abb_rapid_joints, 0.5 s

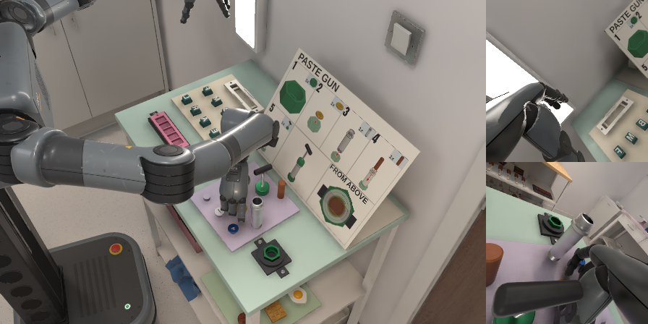R joints 83 53 -99 82 -94 99 -19, 510 -245 9, 0 -1 -100, -45 -89 1, 21, tips 17 21 108, 26 72 109, 6 44 75, -13 40 67. L joints 46 62 -21 123 57 -97 51, 571 220 268, 0 0 -100, -100 0 0, 96, tips 17 13 122, 29 -106 123, 6 -107 125, -18 -107 121. Torso joints 610. Base. Camera 287 -934 1038, 21 61 -76, 95 -32 0
T_ROB_R: MoveAbsJ [82.7,53.2,-98.8,81.6,-93.8,99.5,-19.0], vmax, fine, tool0;
T_ROB_R: g_MoveTo 20.8;
T_ROB_R: Set_thumb [17.3,20.5,107.8];
T_ROB_R: Set_index [26.3,71.9,109.2];
T_ROB_R: Set_middle [5.6,43.7,74.9];
T_ROB_R: Set_ring [-13.1,40.1,67.0];
T_ROB_L: MoveAbsJ [45.6,61.8,-21.3,122.8,57.0,-97.0,51.1], vmax, fine, tool0;
T_ROB_L: g_MoveTo 96.0;
T_ROB_L: Set_thumb [16.9,12.7,122.0];
T_ROB_L: Set_index [29.1,-106.0,123.5];
T_ROB_L: Set_middle [5.6,-106.9,124.6];
T_ROB_L: Set_ring [-18.0,-107.0,121.0];
Set_torso [610.2];
Set_base [0.0,0.0,0.0];

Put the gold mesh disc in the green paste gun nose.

T_ROB_R: MoveAbsJ [82.4,52.9,-98.8,81.3,-94.0,99.2,-19.0], vmax, fine, tool0;
T_ROB_R: g_MoveTo 14.9;
T_ROB_R: Set_thumb [17.3,25.6,107.3];
T_ROB_R: Set_index [26.3,67.2,108.6];
T_ROB_R: Set_middle [5.6,43.8,74.2];
T_ROB_R: Set_ring [-13.2,40.1,67.1];
T_ROB_L: MoveAbsJ [45.7,61.8,-21.3,122.7,57.0,-97.0,51.0], vmax, fine, tool0;
